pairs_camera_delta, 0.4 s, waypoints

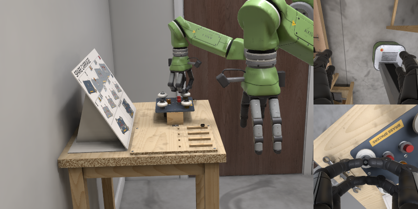R 99 -48 1595, 5 95 30, -56 27 -78, 7, tips 18 -11 130, 18 12 130, -18 6 127, -18 -6 128. L 219 63 858, 5 95 30, 1 -30 95, 126, tips 18 74 147, 18 -74 147, -18 -74 147, -18 74 147. Base. Camera 1336, -5 -95 -30

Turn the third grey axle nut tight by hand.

R: position x=+15 y=-3 z=+7 rotation rx=+2.8 ry=+52.1 rz=+15.7 grip=-7 thumb thumb_x=+1 thumb_y=+5 thumb_z=-3 index index_x=+0 index_y=-9 index_z=-5 middle middle_x=+0 middle_y=-3 middle_z=-1 ring ring_x=+0 ring_y=+3 ring_z=-2 | L: position x=+0 y=+0 z=+0 | base forward=+0 left=+0 turn_left=+0.0
